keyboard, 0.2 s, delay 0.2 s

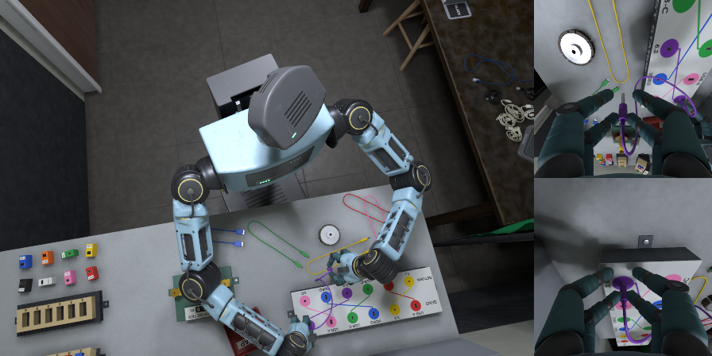R 129 1139 -221, 28 96 7, -16 -3 99, 23, tips 19 -19 131, 19 20 131, -19 11 131, -19 -10 130. L 223 1045 -27, -30 95 -5, 16 0 -99, 24, tips 19 20 131, 19 -20 131, -19 -12 130, -19 12 130. Base. Camera 1209, 0 97 25, 100 0 0

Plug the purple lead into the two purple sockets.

-
